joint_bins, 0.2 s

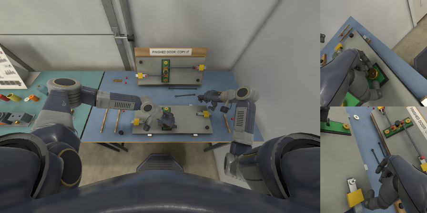R joints 69 23 -51 98 50 -90 -51, 442 -278 109, 0 0 -100, 71 70 0, 27, tips 16 18 107, 16 76 107, 7 44 74, -10 40 66, -21 39 59. L joints 23 70 -119 93 92 -32 -40, 326 -41 43, 0 0 -100, 22 98 0, 18, tips 17 -23 106, 17 -70 108, 7 -43 74, -10 -41 65, -22 -40 59. Torso joints 697. Base. Head 0 60. Camera 100 0 691, 50 0 -87, 0 -100 0

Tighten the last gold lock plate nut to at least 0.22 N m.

128 128 128 128 128 128 128 72 128 128 128 128 128 128 128 128 128 128 128 128 128 128 128 146 107 133 145 38 121 225 48 128 128 128 128 128 128 128 128 128 128 128 128 128 128 128 128 128 128 128 128 128
